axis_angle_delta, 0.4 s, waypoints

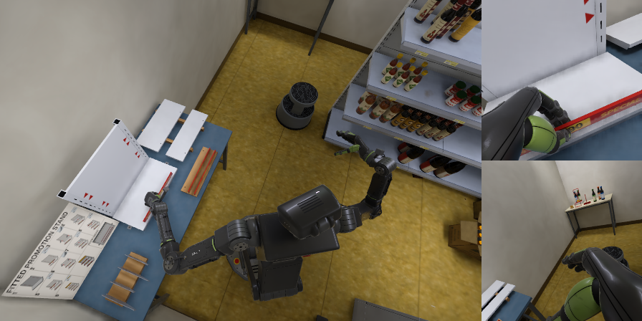R 390 -318 491, 36 79 -50, 92 -38 7, 96, tips 15 -12 123, 21 106 124, 4 106 125, -13 107 122, -28 104 102. L 363 636 61, 30 -15 -94, -50 -87 -2, 1, tips 15 -39 124, 23 -55 125, 5 -55 125, -10 -43 56, -22 -42 51. Base. Camera -26 292 1394, 38 -13 -91, -15 -99 8

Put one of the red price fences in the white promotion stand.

right position: 0.0 0.0 0.0
left position: -0.1 0.0 -0.7; gripper: 0.0; thumb: 0.2 -2.0 -0.8; index: -0.2 1.1 -0.4; middle: 0.0 0.9 -0.5; ring: 0.0 0.1 0.0; little: 0.1 0.0 0.0
base: 0.0 0.0 0.0
